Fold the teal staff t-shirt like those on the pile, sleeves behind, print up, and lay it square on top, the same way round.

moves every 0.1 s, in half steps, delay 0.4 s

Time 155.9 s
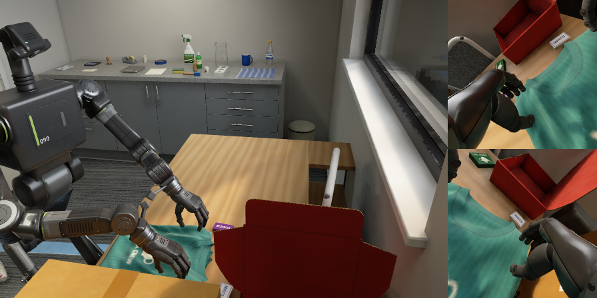C527 R453691443500600500600499490050t515514625i521579625m504579625r488579621l473582609e351637434 L462691494500600500405500530050t515486624i521421625m504421625r487420621l472418610e409659573

R480474505 L484474509
R485480505 L488480508
R491488504 L494488505
hold
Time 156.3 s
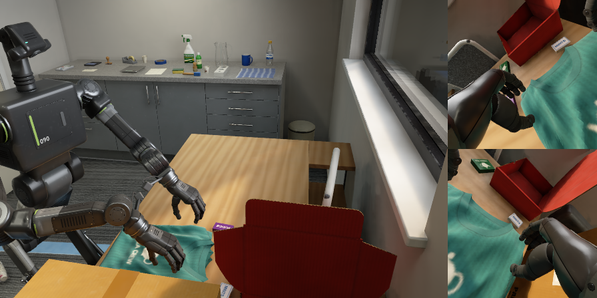C527 R449684444501600500600499490050t515514625i521579625m504579625r488579621l473582609e348635430 L460684495500600500405500530050t515486624i521421625m504421625r487420621l472418610e410659574

hold
hold
hold
hold
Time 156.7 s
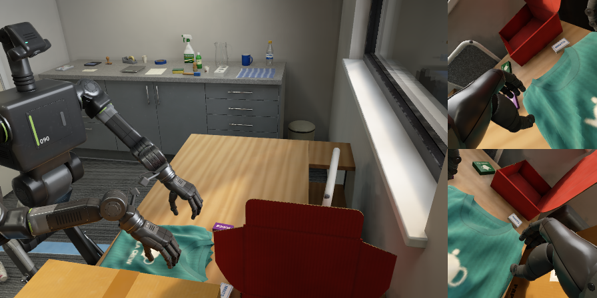C527 R447682444500600500600500490050t515514625i521579625m504579625r488579621l473582609e346634429 L458681496500600500405500530050t515486624i521421625m504421625r487420621l472418610e410659574

hold
R497498503
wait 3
R493490503t500496500i500505500m500505500r500505500l500504500 L492492506t500504500i500496500m500495500r500496500l500495500
R483484506t500490500i500510500m500510500r500511500l500509499 L484484509499502498500t500510500i500490500m500490500r500490500l500490499
R475476507t500485500i500515500m500515500r500515500l500513497 L475478514t500515500i500485500m500485500r500485500l500487497
R468474508501502497500t500483500i500517500m500517500r500517500l500513495 L470474516499504498500t500518500i500484500m500483500r500484500l500487495
R464470508t501483498i500516499m500518500r500516500l500512495 L466472518498504496500t500518499i500484499m500482500r500486500l500488494e503502521
